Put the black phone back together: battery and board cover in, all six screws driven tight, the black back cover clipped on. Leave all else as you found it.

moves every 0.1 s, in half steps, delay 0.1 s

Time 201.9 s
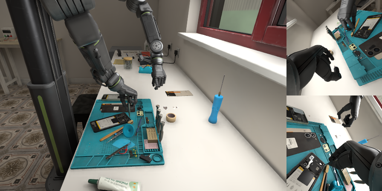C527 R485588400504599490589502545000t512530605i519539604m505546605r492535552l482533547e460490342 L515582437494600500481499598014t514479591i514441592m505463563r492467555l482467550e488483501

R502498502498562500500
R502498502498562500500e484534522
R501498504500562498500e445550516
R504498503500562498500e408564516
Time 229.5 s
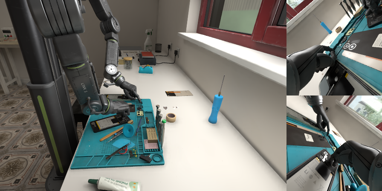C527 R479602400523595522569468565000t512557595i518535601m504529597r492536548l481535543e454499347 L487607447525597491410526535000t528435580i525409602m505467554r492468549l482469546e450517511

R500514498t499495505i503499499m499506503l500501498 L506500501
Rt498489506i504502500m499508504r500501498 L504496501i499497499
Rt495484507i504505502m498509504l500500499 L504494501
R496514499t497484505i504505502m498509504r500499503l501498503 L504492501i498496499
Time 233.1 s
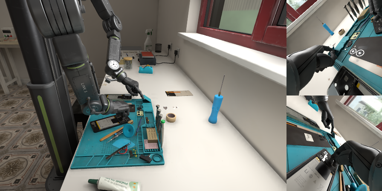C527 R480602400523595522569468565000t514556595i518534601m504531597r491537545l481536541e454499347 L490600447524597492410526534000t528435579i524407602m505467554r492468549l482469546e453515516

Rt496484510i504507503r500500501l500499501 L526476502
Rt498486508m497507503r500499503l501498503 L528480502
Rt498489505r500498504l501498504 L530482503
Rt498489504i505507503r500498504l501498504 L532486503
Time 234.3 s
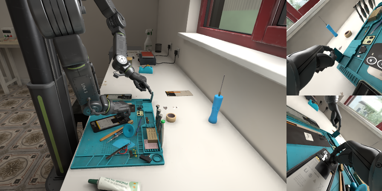C527 R480602400523595522569468565000t512548601i519535599m503538600r492534551l482533546e454499347 L499593448524597491410526534000t528435579i524407602m505467554r492468549l482469546e458511519

Rm500502502 L476458512
Rt500507496i502500501m500496499 L483452518
Rt503523482i499493498m499488494l500501499 L489458519
Rt507531470i497488494m499484489r500501498 L492466515
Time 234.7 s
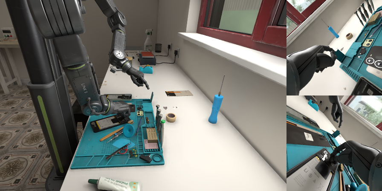C527 R480602400523595522569468565000t511553598i518535599m503536600r492534551l482533546e454499347 L496586450524597491410526534000t528435579i524407602m505467554r492468549l482469546e459509526

Rt507525475i497487494m498485491l500500498 L494480509
Rt507520481i498487493m498489492r500500498l500500498
Rt506519482m498490493r500501498
R498514498i497487493l500501499
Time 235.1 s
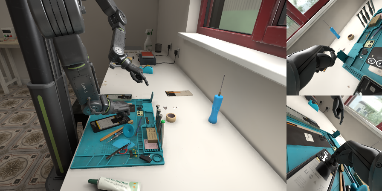C527 R480602400523595522569468565000t512557595i517533599m504531597r492535548l482534544e454499347 L495584452524597491410526534000t528435579i524407602m505467554r492468549l482469546e459508528

Rm498491494l500501499
Rt504516487i498490495m498493496r500501498l500501498
Rt503510493i499494497m498496498
Rt501503498i501498500m498500500
Rt500497502i502501501m498503501r500501498l500501498
Rt497490507i504505503m498507503
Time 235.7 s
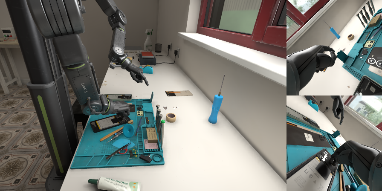C527 R480602400523595522569468565000t515556596i518533600m504532599r492536546l481535542e454499347 L495583451524597491410526534000t528435579i524407602m505467554r492468549l482469546e459508528

Rt496484508i504508503m498509503l500501500
Rt498486507m498507503r500499502l501499502
Rt498487505i504508504m499505503r500499504l501498504 L502498498500498502500
R498512502t498490504i504507504m499504502r500498505l501498504 L507498495501494504500
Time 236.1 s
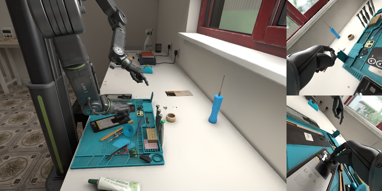C527 R480602400523595522569469565000t511549601i519535599m503537600r492536546l482535542e454499347 L495584451524597491410526534000t528435579i524407602m505467554r492468549l482469546e459508528

Rt498491503 L514498488501486508500
Rl500500502 L521498483502478512500
R498514502r500500501 L528498478503472519500
Rl500500501 L531496470505468521500e481528451
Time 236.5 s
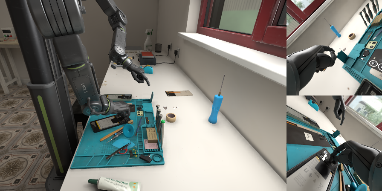C527 R480602400523595522569469565000t511549601i519535599m503538600r492535550l482534546e454499347 L498583450520598494406521527000t528435579i524407602m505467554r492468549l482469546e460509524

L532502475505470521500e454542448
Rt498492503 L529514482503476517500e447542451
Ri505507504 L524526492502484511500e458532459
L517536497e465526464
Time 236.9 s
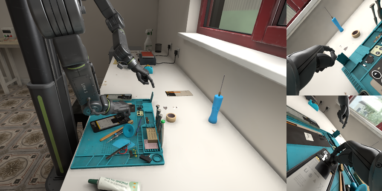C527 R480602400523595522569468565000t511549601i519535599m503538600r492535551l482534546e454499347 L502584446510600499401510512000t528435579i524407602m505467554r492468549l482469546e454514516

L508540499e470520471
Rm500504502 L502538502e477514476
L494532501e482510483
L482522499498500498500e483508491
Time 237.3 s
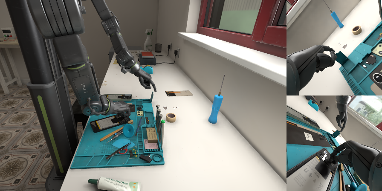C527 R480602400523595522569468565000t512549601i519535599m503538600r492535551l482534546e454499347 L504590446508600499401508510000t528435579i524407602m505467554r492468549l482469546e450517512

Rt497492503i505506504 L474514498499500496500e482508499
L468508497499500494500
L464506498
Rt496492502 L464508498499500494500
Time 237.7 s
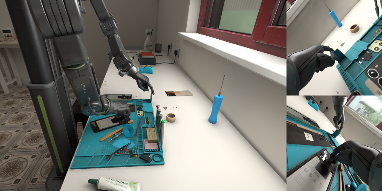C527 R480602400523595522569468565000t512549602i519535599m503538600r492535551l482534546e454499347 L500593445511599499401511510000t528435579i524407602m505467554r492468549l482469546e447518512

L464510498499500494500
L464514496
L466518497501500494500
Ri506506504 L468522497
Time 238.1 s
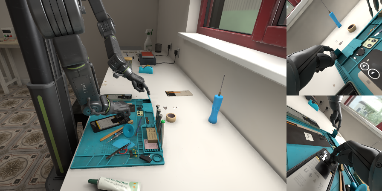C527 R480602400523595522569468565000t512549601i519535599m503538600r492535551l482534546e454499347 L495594445514599498401514510000t528435579i524407602m505467554r492468549l482469546e443520512

L472524498501500494500
Rt496493503 L476526498499500494500
L478526499
Rt495493503 L484526499499500494500
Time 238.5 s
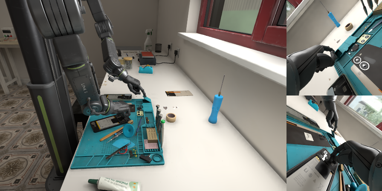C527 R480602400523595522569468565000t512549601i519535599m503538600r492535551l482534546e454499347 L490598445517599498402517510000t528435579i524407602m505467554r492468549l482469546e440521510

L486524500
L490522500499500494500
L494518501
hold
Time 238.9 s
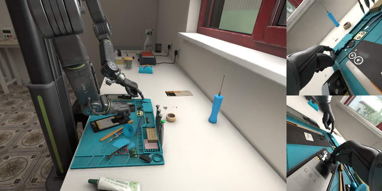C527 R480602400523595522569468565000t512549601i519535599m503538600r492535551l482534546e454499347 L488602444520598498402520510000t528435579i524407602m505467554r492468549l482469546e438521508

Ri507505504
Li500501500
L500502500
Rt495492502
Ri507506504r500500501 Li500502501
hold
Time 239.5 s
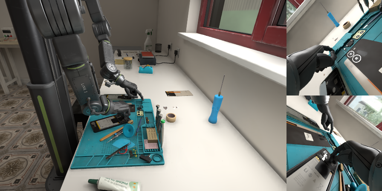C527 R480602400523595522569468565000t512549601i519535600m503538600r492535551l482534546e454499347 L488603444521598498403521510000t528435579i524407601m505467554r492468549l482469546e438522507

hold
Rm499503502 Li500503501
R498514502i507506503 L500506500
Rr500500499 L500512500
L500518500
Rt495493502 L500520502
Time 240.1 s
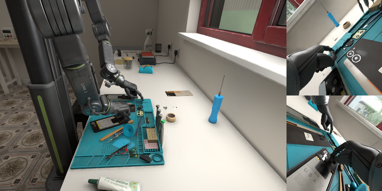C527 R480602400523595522569468565000t512548601i519535600m503538600r492535551l482534546e454499347 L488604444521598497403521509000t528435579i524406601m505467554r492468549l482469546e438522506

L500520502i500505502
Li500505502
L502514502
hold
